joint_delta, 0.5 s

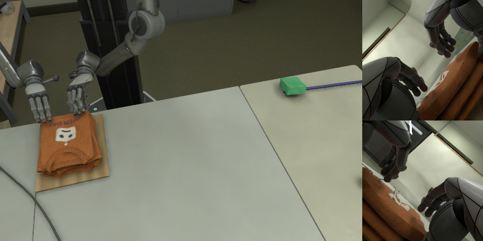R joints 6 35 -62 71 -119 -43 150, 463 -132 83, 70 24 -67, 56 40 73, 53, tips 13 15 134, 25 84 135, 6 84 135, -11 84 131. L joints 25 7 -111 62 -48 -98 117, 420 -11 83, 71 23 -67, -70 18 -69, 52, tips 13 -16 134, 25 -84 136, 7 -84 136, -11 -84 131. Torso joints 938. Base. Camera 1136 387 905, -64 -1 -77, -2 100 0

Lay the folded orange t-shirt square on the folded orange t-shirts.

R486514502527510508487497t501502500i500501500m500500500r500500500 L494503502524499492486499t500498500i500500500m500499499r500500500 B500500500
